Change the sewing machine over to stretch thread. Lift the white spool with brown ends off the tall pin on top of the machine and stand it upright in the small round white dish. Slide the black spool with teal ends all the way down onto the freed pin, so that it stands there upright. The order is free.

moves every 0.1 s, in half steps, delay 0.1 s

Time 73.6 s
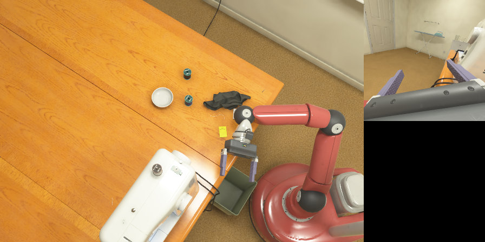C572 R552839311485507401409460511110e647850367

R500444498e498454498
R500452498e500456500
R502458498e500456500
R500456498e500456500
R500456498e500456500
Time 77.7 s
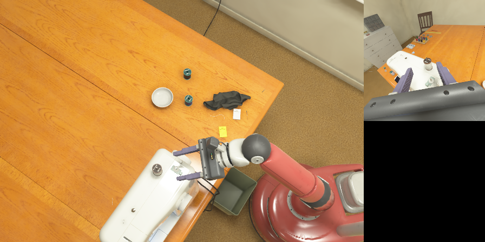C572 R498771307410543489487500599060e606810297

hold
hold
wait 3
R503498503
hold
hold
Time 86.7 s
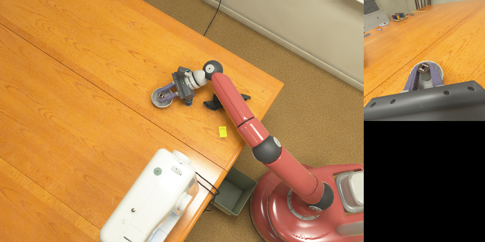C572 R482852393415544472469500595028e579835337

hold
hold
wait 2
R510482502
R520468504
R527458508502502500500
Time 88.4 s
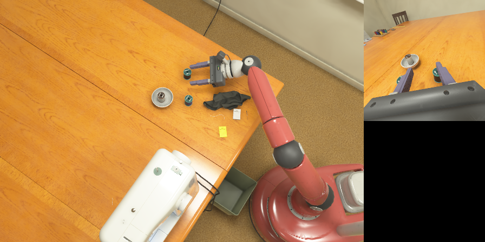C572 R515841413407536504504499600058e595819328

R541514526500512502500e507496497
R531514519500506502500e500500502
R520510511502504500500
hold
R504498501
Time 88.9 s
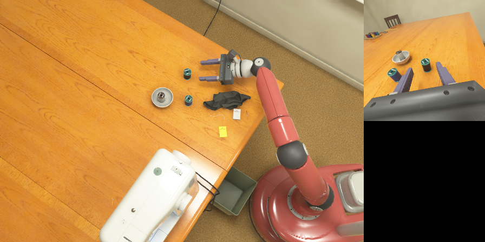C572 R521844418407534510510499599058e597818328

hold
hold
R488506499
R471516502500500502496
R458526503
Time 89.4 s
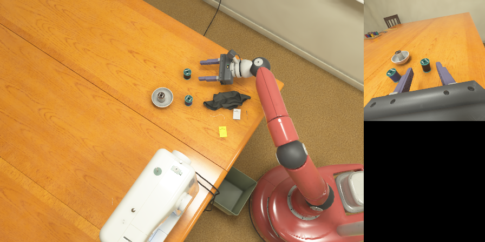C572 R519846419406534510510499599054e595819328

R454528506498500500497
R456524505
R462522504
R475514501
R484508500
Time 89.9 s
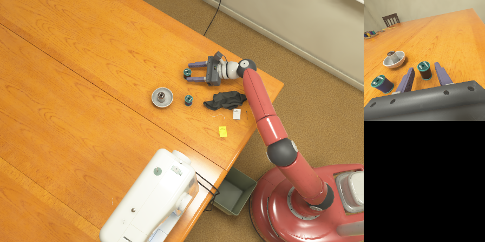C572 R508853420407534509510500599051e589824331

R494502501
R498500500
hold
R502498498500500502461
R502498498
R502498498500500500500
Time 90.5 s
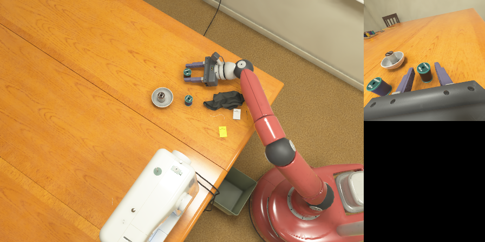C572 R507853420406534509510501599043e589825332

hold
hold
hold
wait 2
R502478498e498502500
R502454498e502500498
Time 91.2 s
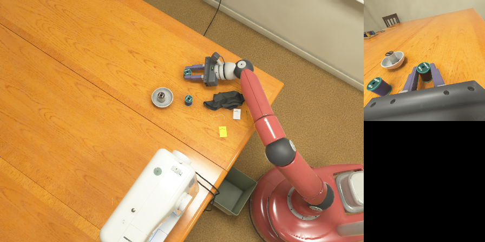C572 R507853420406534509510501599030e589825332

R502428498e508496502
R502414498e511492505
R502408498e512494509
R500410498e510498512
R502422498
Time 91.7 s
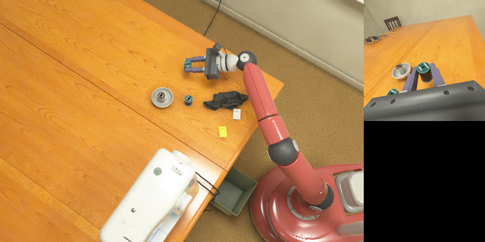C572 R507834420407535509510501599031e591823332

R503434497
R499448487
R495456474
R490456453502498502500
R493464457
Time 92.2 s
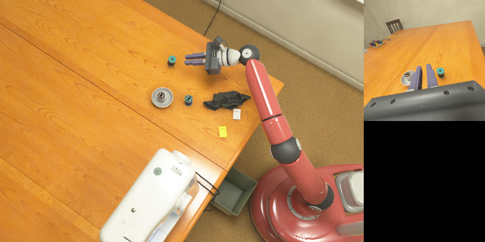C572 R506819415406534509510500600012e593821332

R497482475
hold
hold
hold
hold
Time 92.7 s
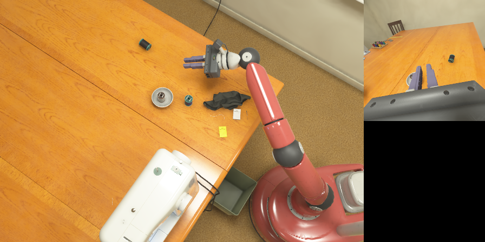C572 R505817412406533509510500600012e594820330

hold
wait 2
R493504503500502500500
R480516508500504498500e494508509
R464532515500506498500e491512514
R454542521502508498500e489514520
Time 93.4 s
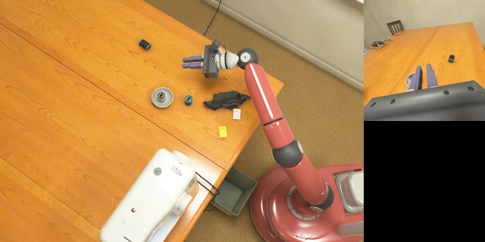C572 R502819413407534510511500599012e593822331

R443550524502508500500e484520525
R435554527504510501500e483524529
R432558530503512503500e482528533
R434552530505514505500e484530535
R436548531505516507500e486530536
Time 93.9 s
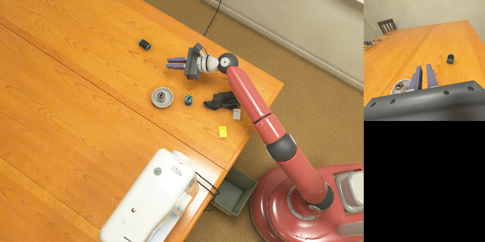C572 R487832420408534518519498598012e590826337

R442538530504516509500e488530536
R450526530503516513500e490530535
R461516530503516513500e493528533
R470508526501516513500e495526530
R478500524501514513500e496522526
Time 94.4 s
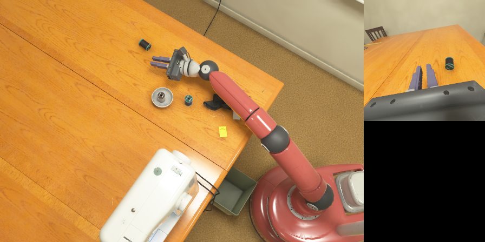C572 R472842429409524533533497594012e587835348

R485498519501510513500e498518520
R493496515500508508500e498514516
R499496506501504504500e498508508
R502496502e499506504
R502496498500500502500
